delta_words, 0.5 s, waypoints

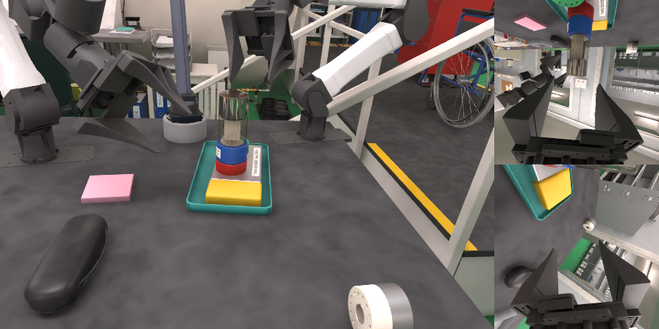R -105 209 501, 73 53 -43, 62 -77 11, 75. L 17 170 672, -35 40 -85, 90 -12 -42, 75. Camera 348, 2 46 89, 100 -5 0

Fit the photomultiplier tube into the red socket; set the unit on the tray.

R right 0 tipright 1 close 1 L right 2 up 4 away 2 cw 1
